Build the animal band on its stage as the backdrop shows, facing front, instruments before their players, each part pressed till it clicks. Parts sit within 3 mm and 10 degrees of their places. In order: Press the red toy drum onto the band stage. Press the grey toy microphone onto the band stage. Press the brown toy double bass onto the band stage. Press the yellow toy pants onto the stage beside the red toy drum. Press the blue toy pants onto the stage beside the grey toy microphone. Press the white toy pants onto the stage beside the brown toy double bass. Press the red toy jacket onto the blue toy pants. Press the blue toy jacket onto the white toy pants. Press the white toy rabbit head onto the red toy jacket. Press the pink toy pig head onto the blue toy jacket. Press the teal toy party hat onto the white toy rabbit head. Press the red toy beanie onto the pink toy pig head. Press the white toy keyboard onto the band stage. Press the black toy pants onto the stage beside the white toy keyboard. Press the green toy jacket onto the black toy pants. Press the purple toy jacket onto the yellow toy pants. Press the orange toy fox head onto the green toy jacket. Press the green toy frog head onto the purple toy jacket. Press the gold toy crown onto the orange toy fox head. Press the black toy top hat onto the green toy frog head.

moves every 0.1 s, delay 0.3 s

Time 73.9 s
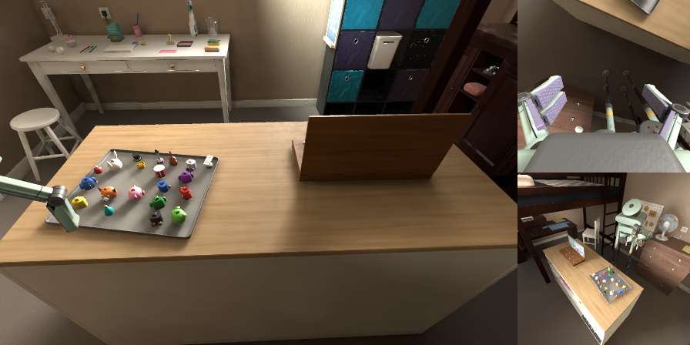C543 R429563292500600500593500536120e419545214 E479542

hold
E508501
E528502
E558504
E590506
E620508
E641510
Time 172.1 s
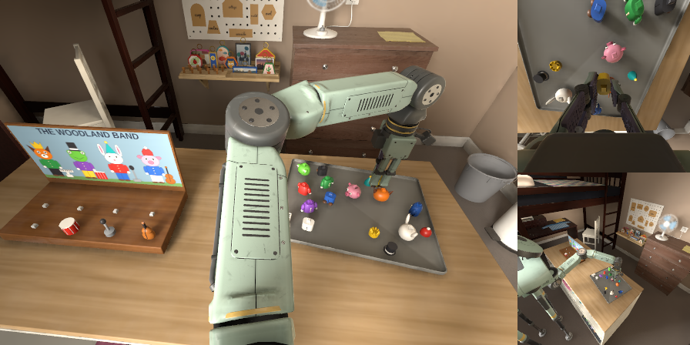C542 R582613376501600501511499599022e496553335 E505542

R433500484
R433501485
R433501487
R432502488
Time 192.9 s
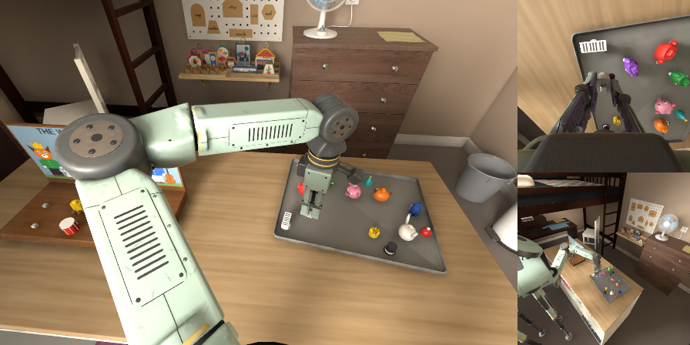C542 R534617353500600500538500592022e451553319 E505542

R495497499500492500500
R488494498500483500500
R477492497500473499500
R467493497500464500500e475497477
R459495496500459500500e470505473
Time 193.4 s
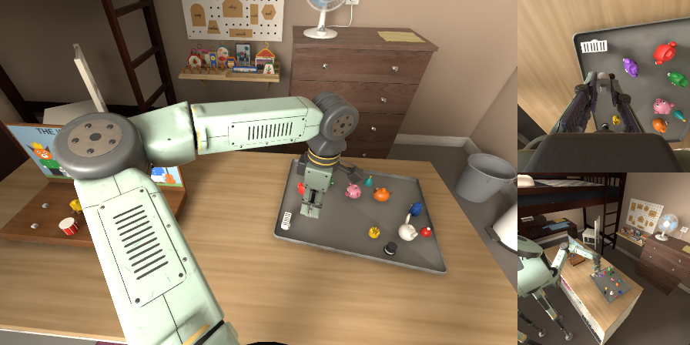C542 R534617353500600500534500594022e450552318 E505542

R454498495500458500500e469503468
R452500495499458500500e472495464
R450501496499456500500
R451502496500458501500e476504465
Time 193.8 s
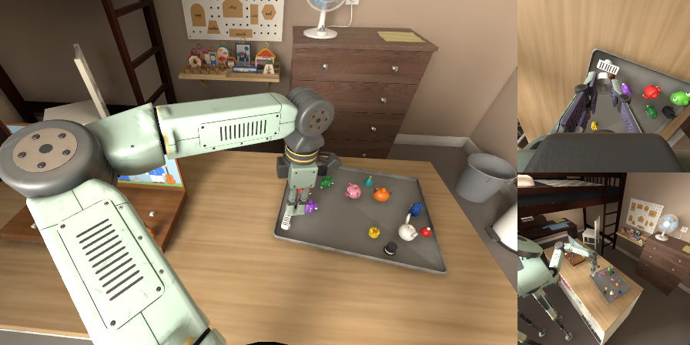C542 R520614351500600500485500599022e440551308 E505542

R450503497500457501500e476512466
R451503498500457500500
R451503499500457500500
R451503499499457501500
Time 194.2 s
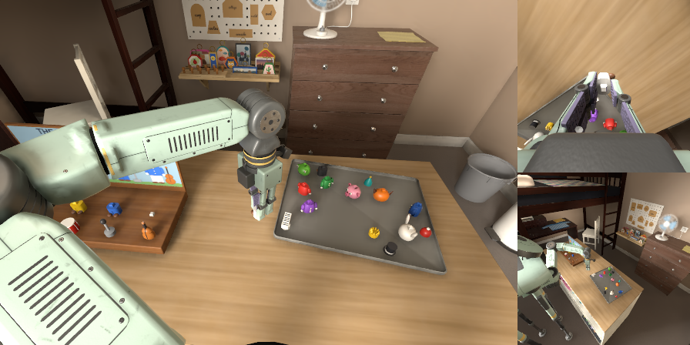C542 R499614349500600500430500571022e429550293 E505542

R451503500499458501500
R451503501500458501500
R451502502500458500500e494498476
R450502504500457500500e492511482
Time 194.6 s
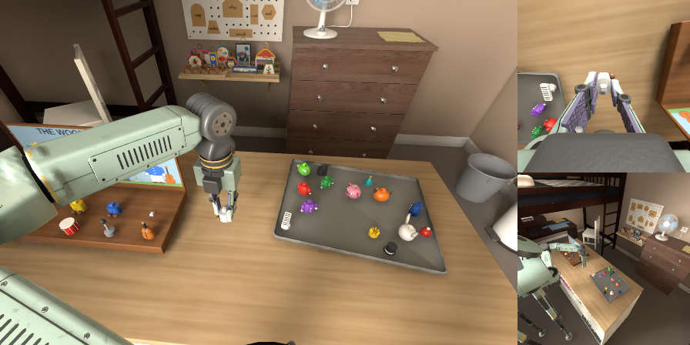C542 R478615349500600500401500514022e422551278 E505542

R450504506500457501500e493513487
R453506509500458501500
R455506511500458501500
R459507513500458501500
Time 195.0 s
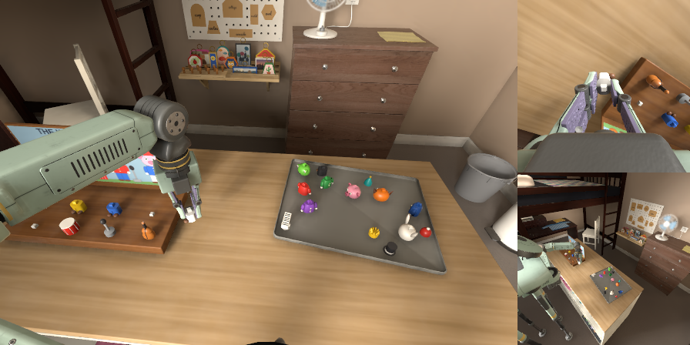C542 R459616349501600500408501460022e419551268 E505542

R465509515500460501500
R475509513501468501500
R486507509501479501500
R495503505500490500500
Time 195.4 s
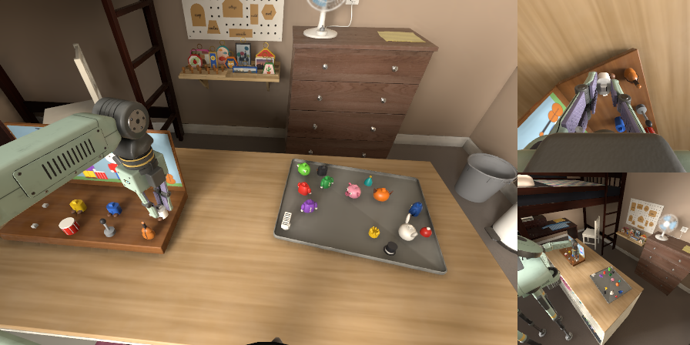C542 R437619354500600499457500410022e418552266 E505542

R499501502500497500500
hold
hold
R501503500
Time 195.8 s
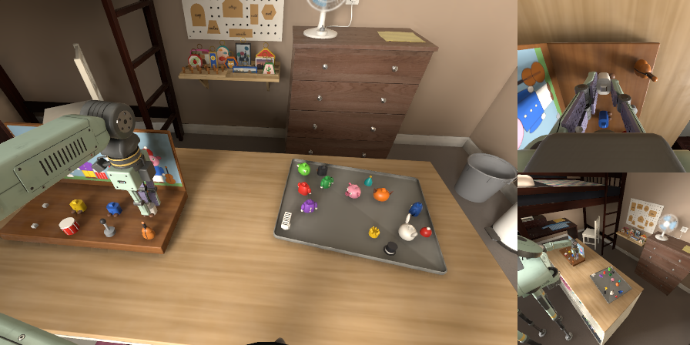C542 R430622358500600500490500401022e419553269 E505542

R500506500
R500508500
R500508500
R500509500
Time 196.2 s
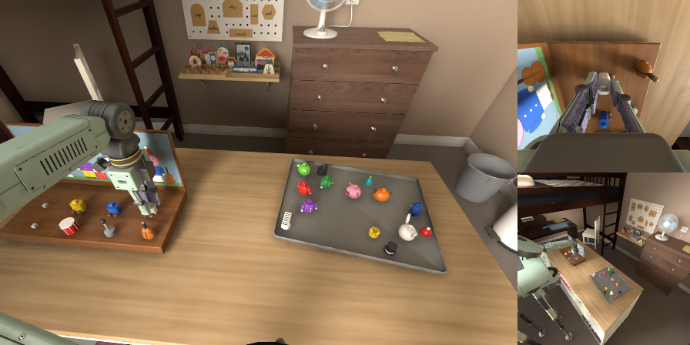C542 R430622358500600500490500400022e419553269 E505542

R500509500
R500510500
R501508500
R501504500
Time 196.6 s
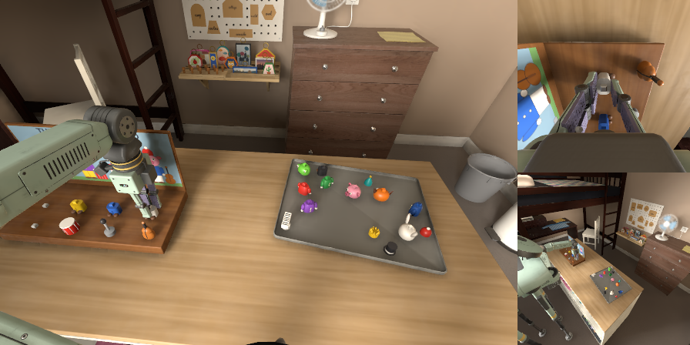C542 R430625359500600500490500400022e418554269 E505542

R501499500
R501498500
hold
hold
R500500500
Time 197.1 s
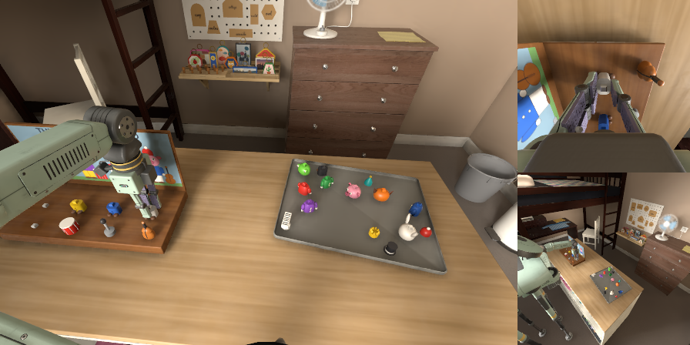C542 R430625358500600500490500400022e418554269 E505542

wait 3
R500500500500500500510
R500500500500500500506
hold
hold
R500495500500500500509
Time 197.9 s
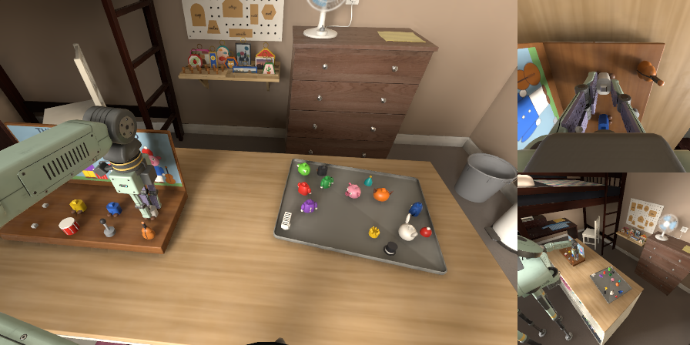C542 R430625358500600500490500400022e418554269 E505542

R501482500
R505472499500501500514
R513474498500503500500
R525481497500506500500e500502501
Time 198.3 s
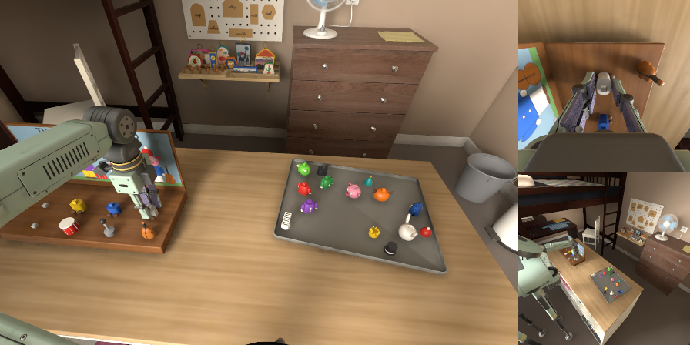C542 R430624358500600500490500400028e418553269 E505542

R541489495499508500500e498508504
R554495494499510500500
R564498495500510500500
R566501497500510499500
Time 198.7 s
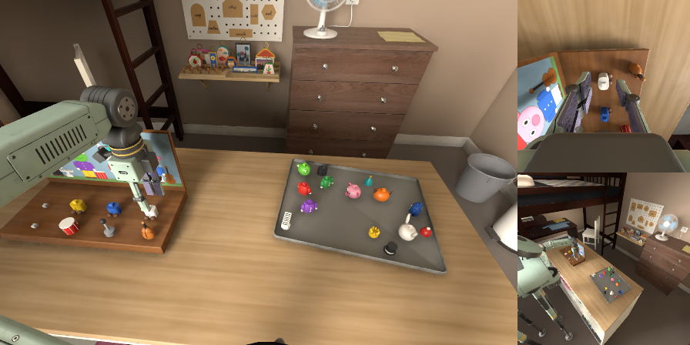C542 R435614357500600501486500401042e419550268 E505542

R567503499500510499500
R567504502500511499500
R568505505500511499500e514512543
R566505509500510500500e517519549
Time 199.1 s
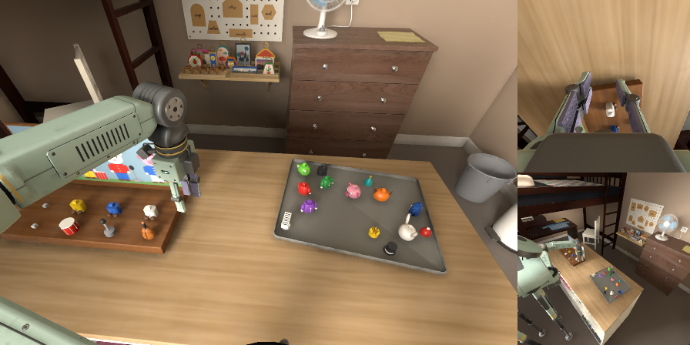C542 R461613355499600500471500404042e421549274 E505542

R567505514499510499500e525513552
R564504518500510499500e533503550
R563504523500510500500e539502550
R560504530500510500500
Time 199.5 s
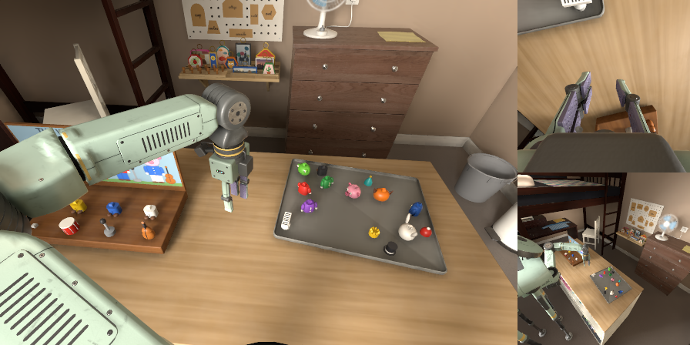C542 R490614357499600500456500410042e428552292 E505542

R555504537500510499500
R548505539501510499500
R539506539501510499500
R527506533501509500500
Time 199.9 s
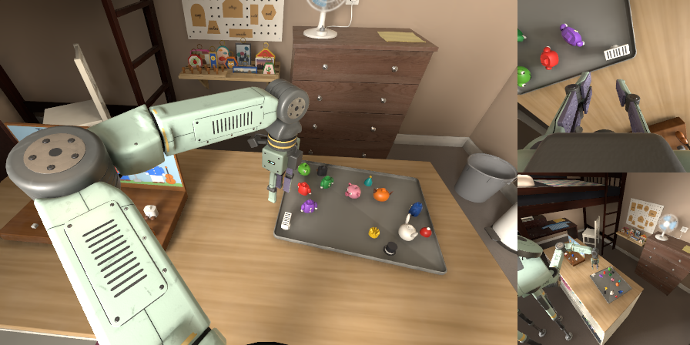C542 R517616367499600499444499417042e445553314 E505542

R515505523501506500500
R506503512501503499500
R501502506
hold
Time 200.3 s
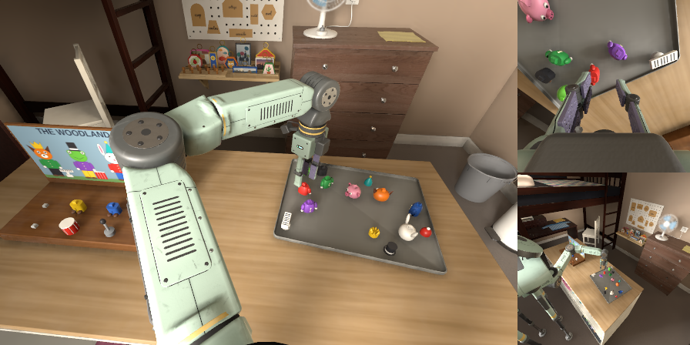C542 R534619382499600499432499427042e463557328 E505542

R499500501501500500500
hold
R499502500
R499511501
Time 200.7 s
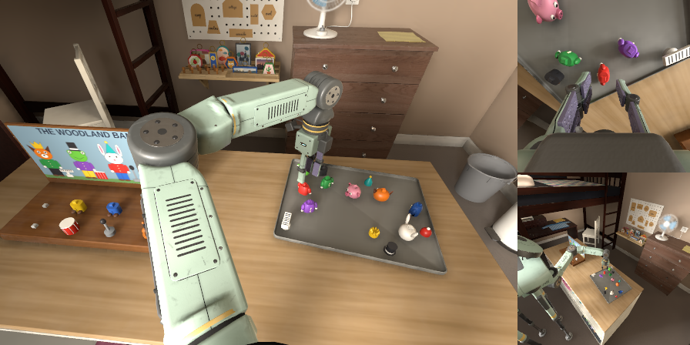C542 R536620386500600499430500428042e466558329 E505542

R499519501500501500500
R499524501
R500523500
R500521500
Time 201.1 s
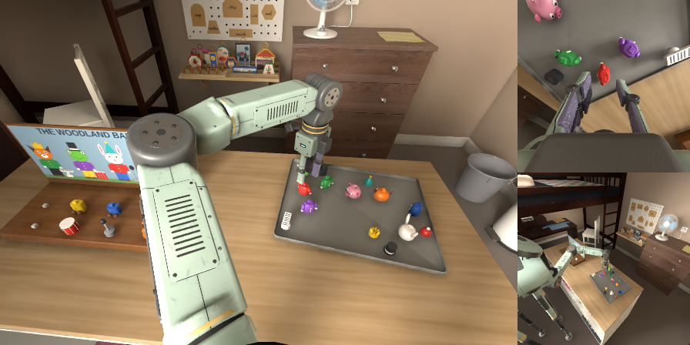C542 R536621386500600500430500428042e465559329 E505542

R500514500500500500473
R500508500
R500503500
hold
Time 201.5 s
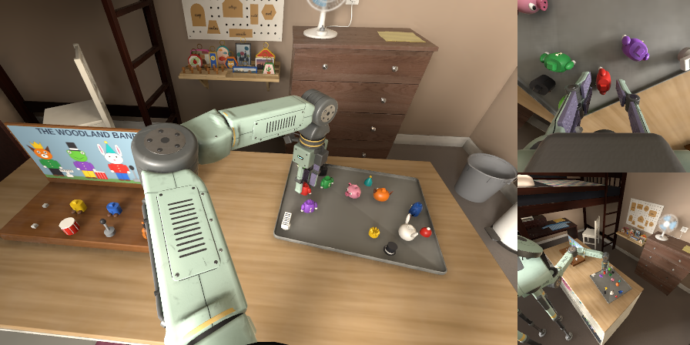C542 R536631386500600500429500429042e465563330 E505542

hold
hold
hold
R500498500
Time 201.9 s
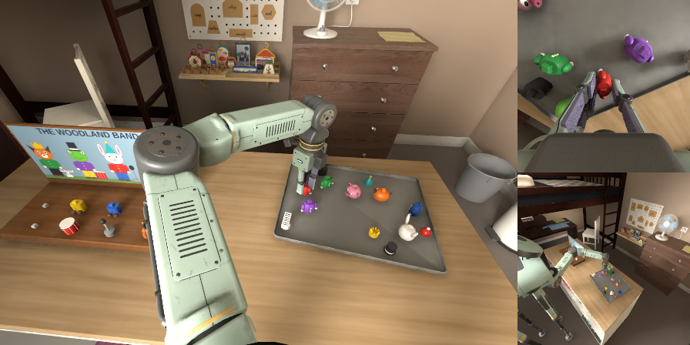C542 R536633386500600500429500429025e465565330 E505542

R500494500
R500487500
R500481500
R500476500
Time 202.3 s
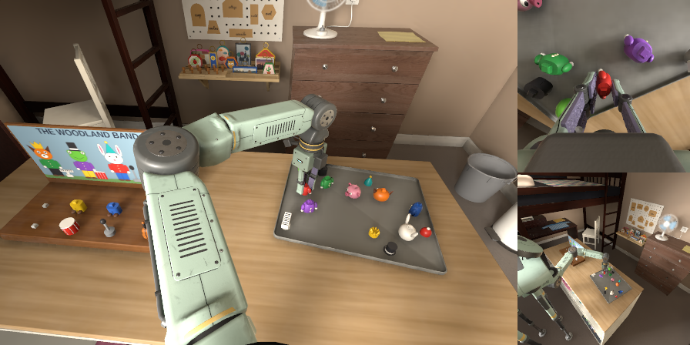C542 R536633386500600500429500429024e465564330 E505542

R500475500
R500478500
R500483500
R500492500
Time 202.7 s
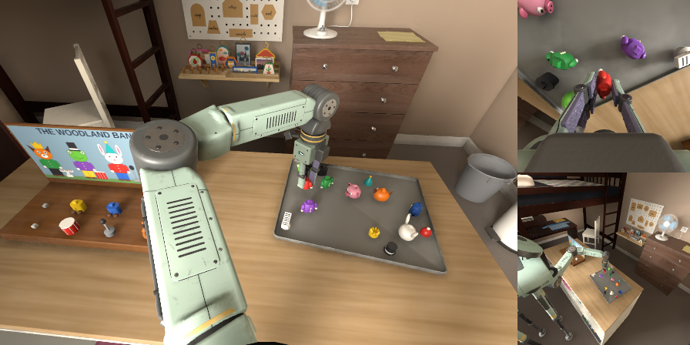C542 R536625386500600500429500429024e465561329 E505542

hold
R500500500
hold
R498499498500502500500
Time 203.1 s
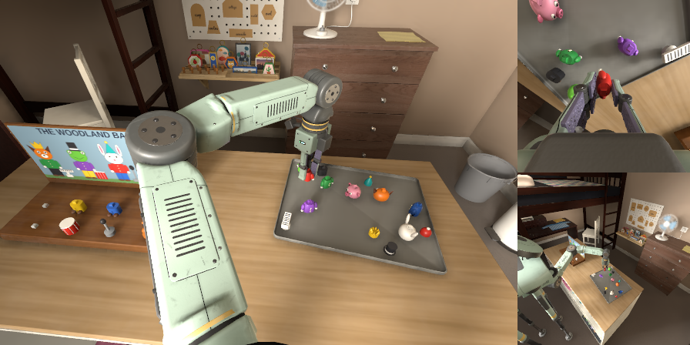C542 R536618386500600500429500429024e466557329 E505542

R493496495500507500500
R483493489500513500500
R471492481500522500500
R458492474500529500500e459502475
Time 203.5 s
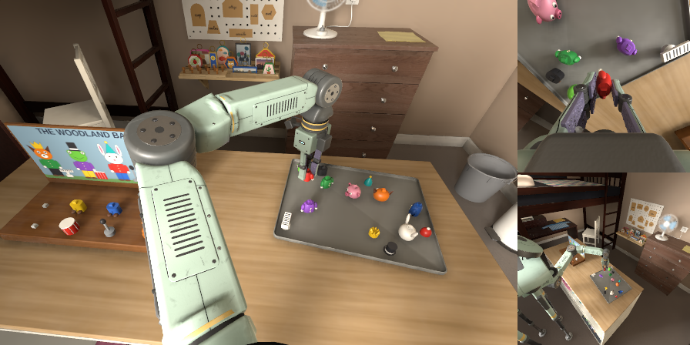C542 R535618385500600500428500431024e465557329 E505542

R448492470499532500500e452505467
R442493468499531500500
R439494469499532500500
R439494471499532501500
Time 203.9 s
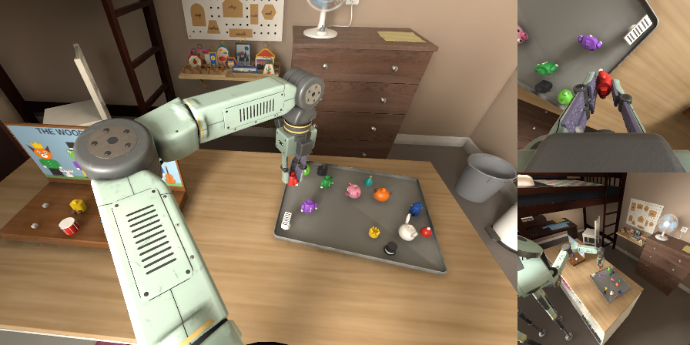C542 R521614377500600501409501459024e453556321 E505542

R438495474499532501500
R436495477499532501500
R435494480499532500500
R433494483499532500500
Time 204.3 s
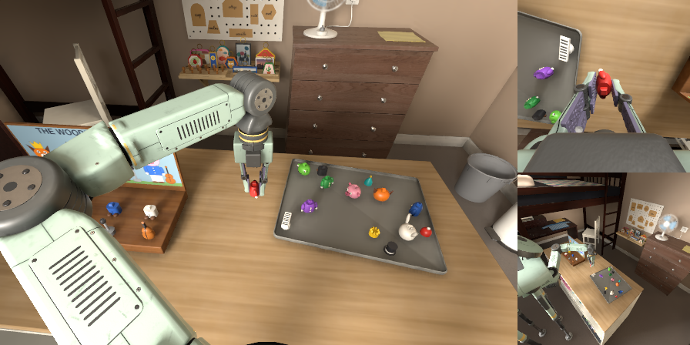C542 R495612364500600501400500506024e433559303 E505542

R434495487500531501500e483500457
R434497491500532501500e488496462
R432498494500532501500
R432501498500532500500e494498475
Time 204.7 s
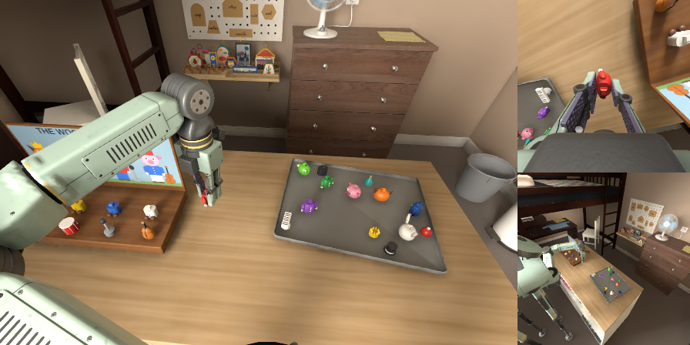C542 R468609356501600500414501550024e420563283 E505542

R432505502500532501500e497496483
R433508506500533501500
R434511511500533501500
R440513513500532501500
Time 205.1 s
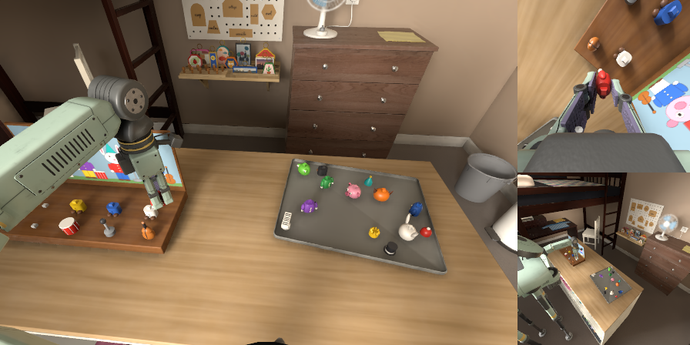C542 R439609354501600500446501584024e416563268 E505542

R453513512501529501500
R466511511501524501500
R481508507500515501500
R492505504500507501500
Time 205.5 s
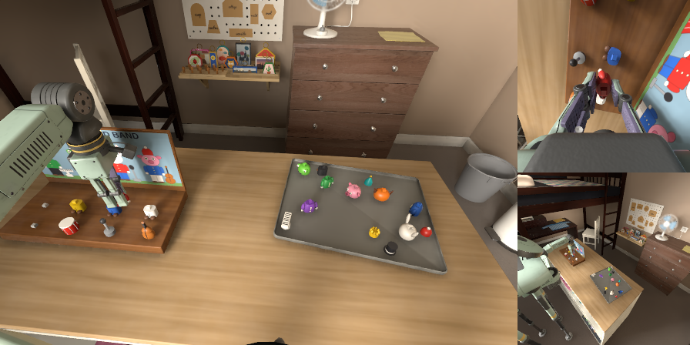C542 R412614358501600499490501600024e415566268 E505542

hold
R500500501
hold
hold
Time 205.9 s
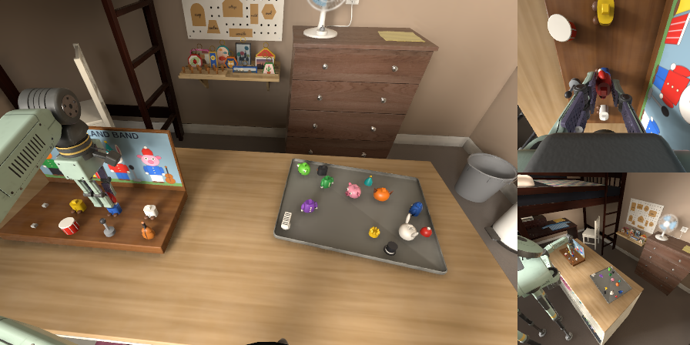C542 R404616360500600500510500600024e416568272 E505542

R501503501
R501507501
R500509500
R500508500
R500508500
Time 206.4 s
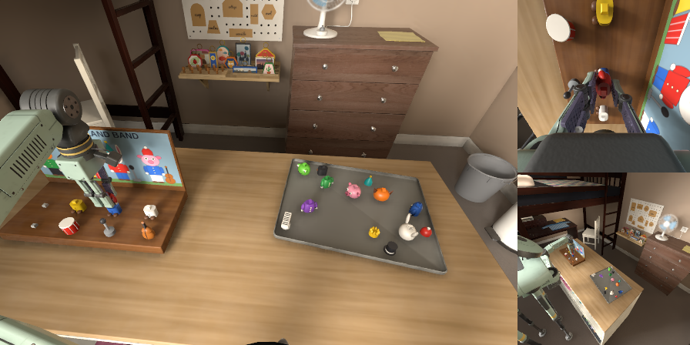C542 R405617361500600500509500600024e416568272 E505542

R500509500
R500509500
R499508500
R499504500
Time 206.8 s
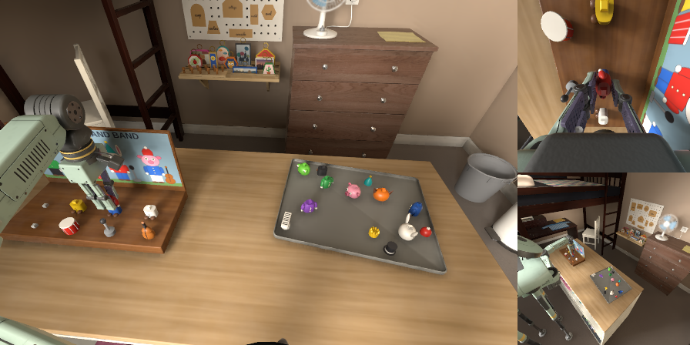C542 R405620361500600500509500600024e415570272 E505542

R500499500
R500498500
hold
hold
R500500500
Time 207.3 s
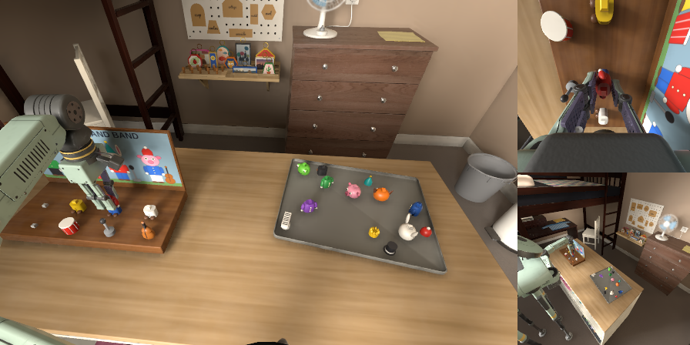C542 R405619361500600500509500600024e415570272 E505542

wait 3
R500500500500500500510
R500500500500500500506
hold
hold
R500496500500500500510
